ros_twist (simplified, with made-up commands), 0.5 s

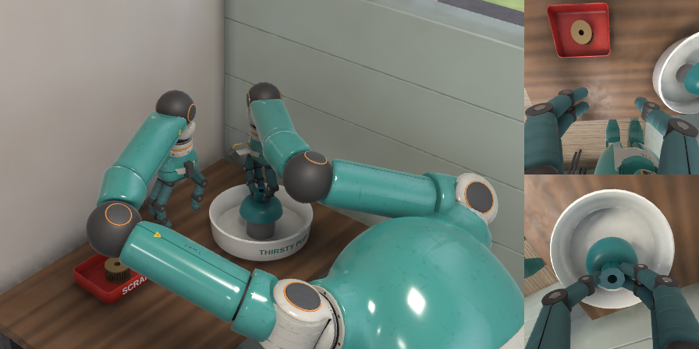R 522 -116 121, 0 0 -100, 96 -27 0, 23, tips 0 -21 145, 12 19 146, -12 19 146. L 506 131 195, 0 0 -100, 0 -100 0, 66, tips 0 42 146, 12 -41 147, -12 -41 147. Camera -624 1011 1228, 60 -58 -55, -69 -72 2

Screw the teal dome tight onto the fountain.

right_twist: {linear: {x: -0.001, y: 0.000, z: 0.002}, angular: {x: 0.00, y: 0.00, z: 0.09}}
right_gripper: {position: 0.026}
right_thumb: {thumb_x: 0.000, thumb_y: -0.053, thumb_z: 0.021}
right_index: {index_x: 0.000, index_y: 0.037, index_z: 0.012}
right_middle: {middle_x: 0.000, middle_y: 0.037, middle_z: 0.011}
left_twist: {linear: {x: 0.000, y: 0.000, z: 0.000}, angular: {x: 0.00, y: 0.00, z: 0.00}}
left_gripper: {position: 0.066}
left_thumb: {thumb_x: 0.000, thumb_y: 0.000, thumb_z: 0.000}
left_index: {index_x: 0.000, index_y: 0.000, index_z: 0.000}
left_middle: {middle_x: 0.000, middle_y: 0.000, middle_z: 0.000}
